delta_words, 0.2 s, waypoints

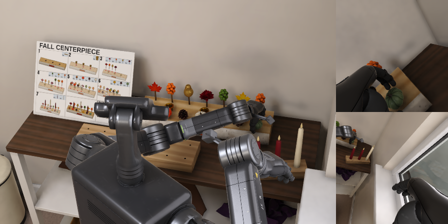R 163 987 907, 0 100 0, 72 0 69, 96, tips 15 -12 123, 21 106 124, 4 106 125, -13 107 122, -28 104 102. L 250 1362 1571, 11 97 22, -44 25 -86, 51, tips 15 -13 125, 24 -79 125, 6 -80 125, -10 -39 64, -21 -39 59. Base. Camera 1446, -4 63 77, 100 6 0

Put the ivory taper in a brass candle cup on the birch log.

R right 0 tipaway 0t500500500i500500500r500500500 L right 1 up 17 near 1 open 1t500501500i500500500m500500500r500499501l500500500 B500500500
